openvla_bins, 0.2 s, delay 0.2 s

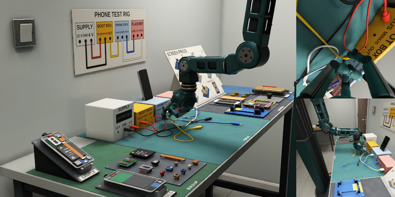R 81 77 1595, -51 67 54, -63 -72 30, 20, tips 0 30 107, 11 6 154, -11 6 154. Base. Camera 454, -1 -98 -22

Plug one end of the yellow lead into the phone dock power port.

130 123 135 131 119 130 9 128 128 128 128 128 128 128 128 128 128 128 128
